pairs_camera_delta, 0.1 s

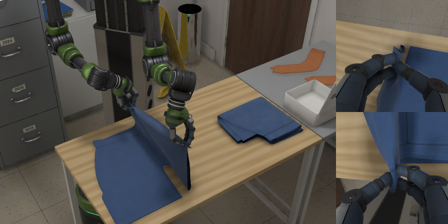R -160 -31 2022, 30 66 69, -80 57 -20, 1, tips 0 -6 146, 12 12 147, -12 12 147. L 66 105 1672, 31 79 53, -77 53 -34, 0, tips 0 11 144, 12 -2 146, -12 -2 146. Base. Camera 2158, -1 -79 -62

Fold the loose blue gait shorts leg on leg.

R: position x=-20 y=+10 z=-8 rotation rx=+0.9 ry=+0.9 rz=-1.2 grip=-1 thumb thumb_x=+0 thumb_y=+27 thumb_z=-16 index index_x=+0 index_y=-22 index_z=-10 middle middle_x=+0 middle_y=-20 middle_z=-10 | L: position x=-36 y=+18 z=-15 rotation rx=-1.0 ry=+1.1 rz=-1.0 grip=+1 thumb thumb_x=+0 thumb_y=-21 thumb_z=-11 index index_x=+0 index_y=+17 index_z=-9 middle middle_x=+0 middle_y=+17 middle_z=-9 | base forward=+0 left=+0 turn_left=+0.0
